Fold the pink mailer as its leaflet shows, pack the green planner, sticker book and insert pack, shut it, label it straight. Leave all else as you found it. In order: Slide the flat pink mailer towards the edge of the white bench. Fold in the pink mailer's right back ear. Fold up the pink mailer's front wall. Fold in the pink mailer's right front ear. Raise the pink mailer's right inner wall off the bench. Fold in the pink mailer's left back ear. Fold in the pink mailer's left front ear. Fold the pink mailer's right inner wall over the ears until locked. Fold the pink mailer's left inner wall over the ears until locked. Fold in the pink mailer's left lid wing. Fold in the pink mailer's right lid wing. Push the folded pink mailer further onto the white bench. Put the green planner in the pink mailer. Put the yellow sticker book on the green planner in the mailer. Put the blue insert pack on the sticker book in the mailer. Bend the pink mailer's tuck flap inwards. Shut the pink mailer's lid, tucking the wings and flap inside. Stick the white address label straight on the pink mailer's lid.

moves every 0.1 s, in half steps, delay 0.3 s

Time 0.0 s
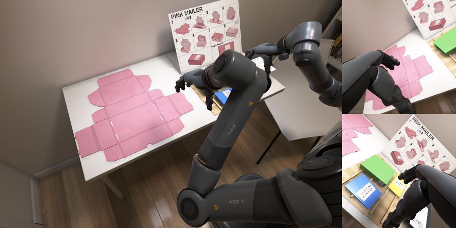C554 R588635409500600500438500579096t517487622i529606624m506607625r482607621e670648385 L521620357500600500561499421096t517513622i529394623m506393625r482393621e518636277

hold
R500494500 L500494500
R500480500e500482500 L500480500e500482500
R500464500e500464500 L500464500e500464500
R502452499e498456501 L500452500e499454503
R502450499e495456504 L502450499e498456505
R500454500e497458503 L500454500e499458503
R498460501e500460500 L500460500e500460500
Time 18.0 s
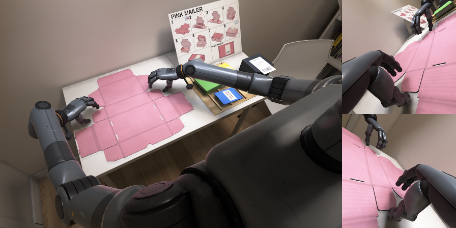C554 R482672416458591504410458510056t516510624i527582625m506583625r484584621e597622366 L409673376518591537461542418054t517488623i527417624m506417625r484417621e445621277

R493506499t500496500 L510512509t498504500
R487508495 L515510509
R485508491t501498500 L515510509
R483510492t502500500 L515510509
R483510492 L515508509t502501500
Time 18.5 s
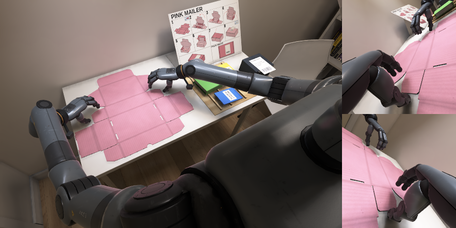C554 R482671416458591505410458510058t516508623i527582625m506583625r484584621e597622366 L410672376518591537460541418056t516490624i527417624m506417625r484417621e446621276

R488510492t502501500 L511508506
Rt503502501 Lt503500500
R493510494t504504501 Lt504498501
Rt504505501 Lt505497501
Rt505507501 Lt506497501
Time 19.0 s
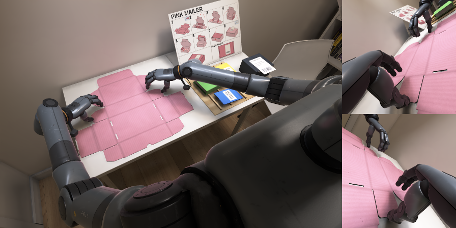C554 R479671415459591505409459510060t515506623i527582625m506583625r484583621e595623366 L413672378518591537460541418059t514492623i527417624m506417625r484417621e447622276

R493510494t505508501 L505510502t506496501
R491510493t506509501 L508510503t507496500
Rt506510500 L509510507t507495500
Rt507512500 Lt508494500
Rt508513500 Lt509493501
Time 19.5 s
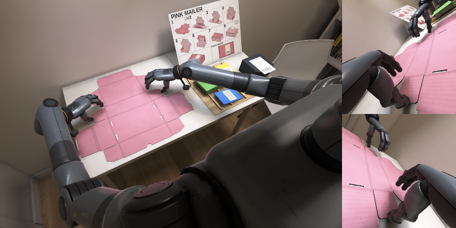C554 R479671414459591505409459509061t514505623i527582625m506583625r484583621e594623366 L413672378518591537460541418059t514492624i527417624m506417625r484417621e447622276

Rt508514500 Lt509491501
Rt508515500 Lt510491501
R492506491t508516500 L509506500t510490500
R493498488t509517500 L511498500t510489500
R494492485498502505500t509518500 L513494499502500495500t510488500
R494488485t509519499 L513490499502502495500t509486500
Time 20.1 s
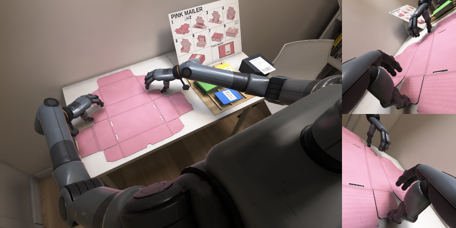C554 R479671415460592505409460509061t515505623i527582625m506583625r484583621e594622366 L414672379517591537459541418060t514494624i527417624m506417625r484417621e447622276

R495484485498504505500t509520499 L515486500t509483500
R495486485t509520499 L518486501503502497500t508481499
R494492485t509521499 L516492502t508480499
R491496489497502503500t509521498 Lt508478499
Rt510521498 Lt508477499
